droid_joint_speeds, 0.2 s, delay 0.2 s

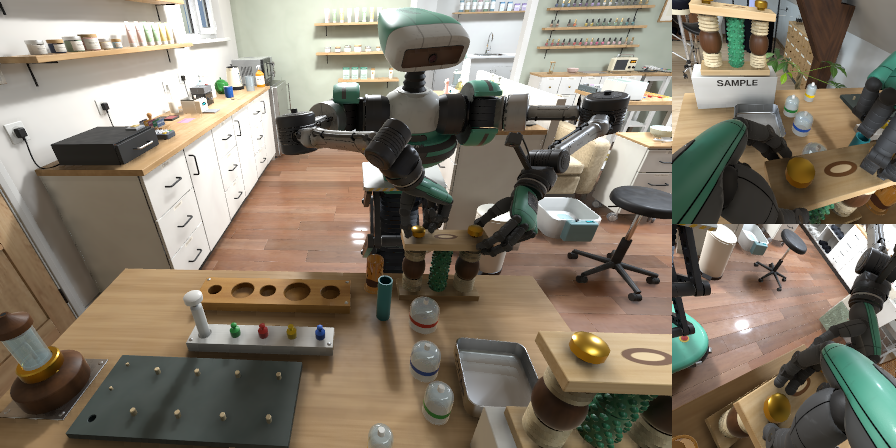R joints 102 25 -83 65 125 -91 -76, 531 -50 173, 1 -1 -100, -49 87 -1, 38, tips 15 20 124, 24 73 125, 6 73 125, -10 40 66, -21 39 60. L joints 113 61 -110 115 78 -27 78, 535 76 152, -1 -71 -71, -100 1 0, 52, tips 15 -12 125, 24 -79 125, 6 -79 125, -10 -43 56, -22 -42 51. Torso joints 236. Base. Camera 1111 -194 530, -86 -4 -51, -3 100 -2

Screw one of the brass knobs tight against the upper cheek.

[0.00, 0.00, 0.00, 0.00, 0.00, 0.00, 0.00, 0.60, 0.000, 0.000, 0.000, 0.000, 0.000, 0.000, 0.000, 0.000, 0.000, 0.000, 0.000, 0.000, 0.000, 0.000, 0.000, 0.00, 0.00, 0.00, 0.00, 0.00, 0.00, 0.00, 0.61, 0.000, 0.000, 0.000, 0.000, 0.000, 0.000, 0.000, 0.000, 0.000, 0.000, 0.000, 0.000, 0.000, 0.000, 0.000, 0.000, 0.000, 0.000, 0.00]
